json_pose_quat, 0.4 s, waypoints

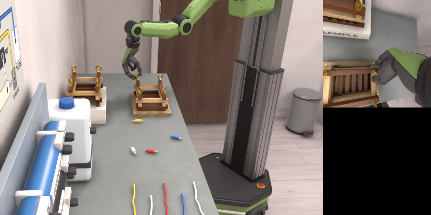R 606 -158 123, -27 51 -81, 36 -73 -58, 24, tips 15 27 124, 24 66 126, 6 66 125, -10 40 66. Base. Camera 1579 1264 784, -56 -70 -43, -79 61 5
{"arm": {"position": [0.606, -0.158, 0.123], "rotation": [0.296, -0.926, -0.220, 0.078], "gripper": 0.024, "thumb": [0.015, 0.027, 0.124], "index": [0.024, 0.066, 0.126], "middle": [0.006, 0.066, 0.125], "ring": [-0.010, 0.040, 0.066]}, "base": [0.000, 0.000, 0.000]}

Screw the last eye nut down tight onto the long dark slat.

{"arm": {"position": [0.605, -0.159, 0.122], "rotation": [0.296, -0.926, -0.219, 0.078], "gripper": 0.018, "thumb": [0.015, 0.034, 0.124], "index": [0.023, 0.062, 0.126], "middle": [0.005, 0.062, 0.125], "ring": [-0.010, 0.041, 0.065]}}
